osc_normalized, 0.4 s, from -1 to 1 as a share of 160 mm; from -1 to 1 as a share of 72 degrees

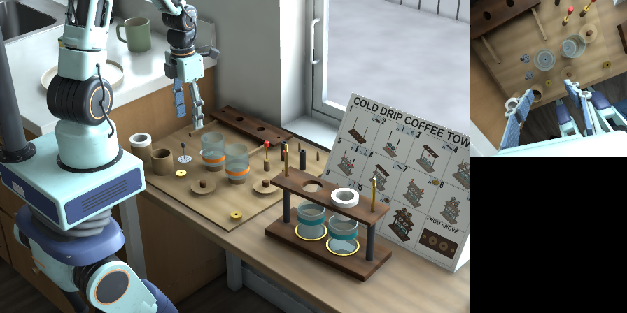R 392 90 933, 0 -1 -100, -16 -99 1, 77. Base. Camera -690 -1292 1881, 57 63 -53, 73 -69 -4

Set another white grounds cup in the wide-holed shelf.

[-0.143, 0.543, -0.172, 0.002, 0.000, 0.023, -0.16, 0.000, 0.000, 0.000]
